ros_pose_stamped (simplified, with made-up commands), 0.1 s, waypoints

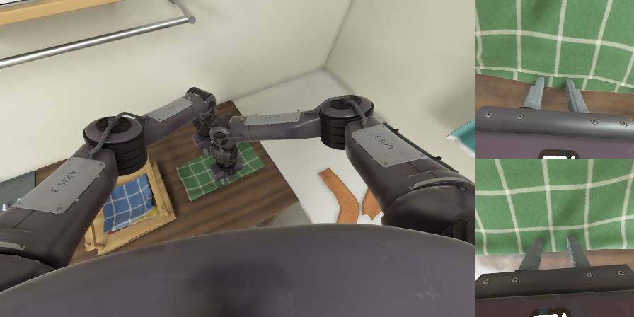R 435 -15 796, 0 0 -100, 36 -93 0, 40. L 572 41 794, 0 0 -100, -37 93 0, 34. Base. Head -8 60. Camera 123 -9 1499, 49 -7 -87, -14 -99 0
right_pose: {position: {x: 0.4351, y: -0.0153, z: 0.7956}, orientation: {x: 0.983, y: 0.185, z: -0.003, w: 0.002}}
right_gripper: {position: 0.0397}
left_pose: {position: {x: 0.5716, y: 0.0409, z: 0.7937}, orientation: {x: -0.189, y: 0.982, z: -0.002, w: 0.001}}
left_gripper: {position: 0.0337}
base: {forward: 0.0000, left: 0.0000, turn_left: 0.000}
head: {pan: -0.138, tilt: 1.049}

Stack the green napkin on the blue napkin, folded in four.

right_pose: {position: {x: 0.4351, y: -0.0153, z: 0.7936}, orientation: {x: 0.983, y: 0.185, z: -0.003, w: 0.002}}
left_pose: {position: {x: 0.5716, y: 0.0409, z: 0.7917}, orientation: {x: -0.194, y: 0.981, z: -0.002, w: 0.002}}
base: {forward: 0.0000, left: -0.0001, turn_left: -0.001}
head: {pan: -0.138, tilt: 1.045}
